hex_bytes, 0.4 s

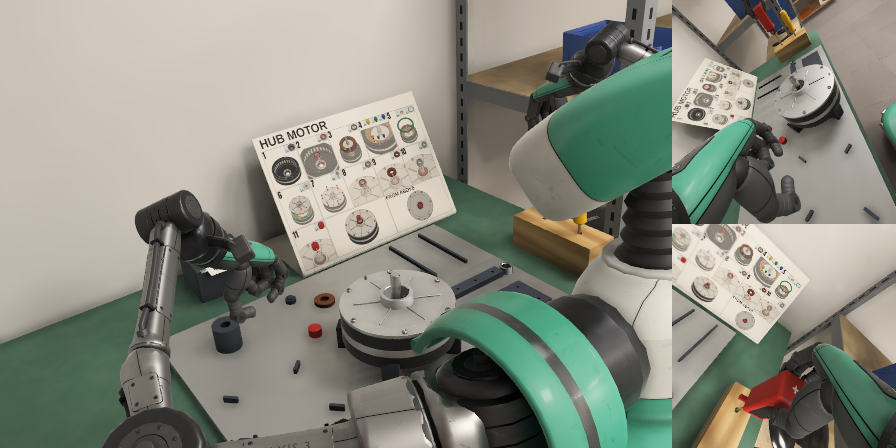R 363 495 1230, 2 100 4, -52 -2 86, 36, tips 15 21 124, 21 71 125, 5 72 125, -13 66 120, -28 83 110. L -159 551 803, 1 100 0, -62 0 -79, 16, tips 17 -25 106, 17 -69 108, 6 -44 74, -10 -40 66, -21 -39 60. Base. Camera 742, -4 46 88, 100 9 0

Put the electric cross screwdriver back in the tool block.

8107F39E0800800800C98800800800800800800800800800800800800800800800800800800800800800D61800800800800800800800800800800800800800800800800800800
